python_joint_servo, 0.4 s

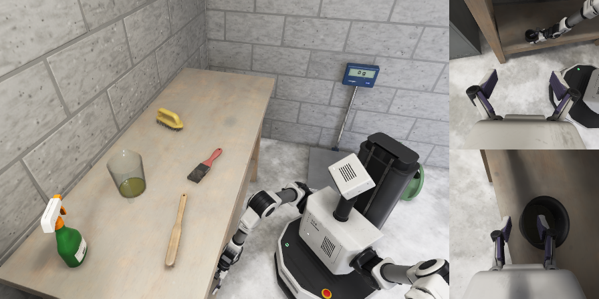R joints 127 -13 106 161 -25 -5, 671 -141 296, 67 16 -73, 52 -81 29, 50. L joints 169 24 85 25 -68 106, 551 276 724, 33 -68 -65, -87 -49 7, 96. Torso joints 30. Camera 900 425 1693, -37 -66 -65, -87 49 0
right.servo_j([2.212, -0.224, 1.844, 2.811, -0.432, -0.088])
right.gripper.move(0.050)
left.servo_j([2.957, 0.417, 1.486, 0.436, -1.181, 1.857])
left.gripper.move(0.096)
torso.move(0.030)

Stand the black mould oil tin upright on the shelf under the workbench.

right.servo_j([2.338, -0.220, 1.987, 2.588, -0.488, 0.021])
